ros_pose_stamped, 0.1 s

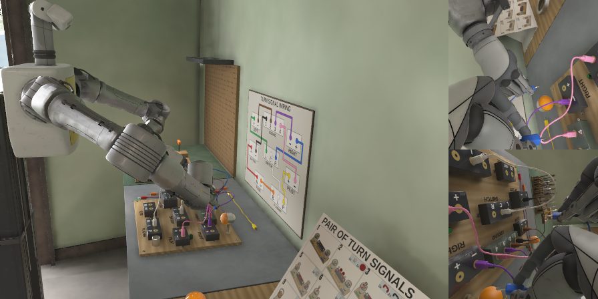R 591 -173 148, 64 20 -75, -30 95 0, 0, tips 17 39 133, 21 60 136, 7 48 68, -11 46 60. L 514 -54 203, 61 28 -74, -43 90 0, 1, tips 16 -38 134, 17 -60 135, 7 -49 68, -11 -46 60. Base. Camera 280 -1316 680, 28 92 -27, 96 -28 3
right_pose: {position: {x: 0.5906, y: -0.1725, z: 0.1480}, orientation: {x: -0.141, y: 0.923, z: 0.053, w: 0.353}}
right_gripper: {position: 0.0000}
right_thumb: {thumb_x: 0.0166, thumb_y: 0.0386, thumb_z: 0.1334}
right_index: {index_x: 0.0211, index_y: 0.0603, index_z: 0.1356}
right_middle: {middle_x: 0.0070, middle_y: 0.0484, middle_z: 0.0676}
right_ring: {ring_x: -0.0107, ring_y: 0.0463, ring_z: 0.0600}
left_pose: {position: {x: 0.5142, y: -0.0539, z: 0.2031}, orientation: {x: -0.205, y: 0.911, z: 0.077, w: 0.350}}
left_gripper: {position: 0.0006}
left_thumb: {thumb_x: 0.0164, thumb_y: -0.0376, thumb_z: 0.1340}
left_index: {index_x: 0.0174, index_y: -0.0599, index_z: 0.1352}
left_middle: {middle_x: 0.0070, middle_y: -0.0488, middle_z: 0.0680}
left_ring: {ring_x: -0.0108, ring_y: -0.0463, ring_z: 0.0599}
base: {forward: 0.0000, left: 0.0000, turn_left: 0.000}

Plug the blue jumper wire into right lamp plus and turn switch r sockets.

right_pose: {position: {x: 0.5888, y: -0.1717, z: 0.1280}, orientation: {x: -0.141, y: 0.923, z: 0.054, w: 0.354}}
right_gripper: {position: 0.0002}
right_thumb: {thumb_x: 0.0216, thumb_y: 0.0486, thumb_z: 0.1309}
right_index: {index_x: 0.0191, index_y: 0.0488, index_z: 0.1311}
right_middle: {middle_x: 0.0070, middle_y: 0.0484, middle_z: 0.0675}
right_ring: {ring_x: -0.0107, ring_y: 0.0455, ring_z: 0.0606}
left_pose: {position: {x: 0.5088, y: -0.0524, z: 0.1666}, orientation: {x: -0.205, y: 0.911, z: 0.078, w: 0.350}}
left_gripper: {position: 0.0000}
left_thumb: {thumb_x: 0.0182, thumb_y: -0.0575, thumb_z: 0.1264}
left_index: {index_x: 0.0206, index_y: -0.0417, index_z: 0.1273}
left_middle: {middle_x: 0.0069, middle_y: -0.0482, middle_z: 0.0682}
left_ring: {ring_x: -0.0108, ring_y: -0.0462, ring_z: 0.0602}
base: {forward: 0.0001, left: 0.0001, turn_left: 0.000}
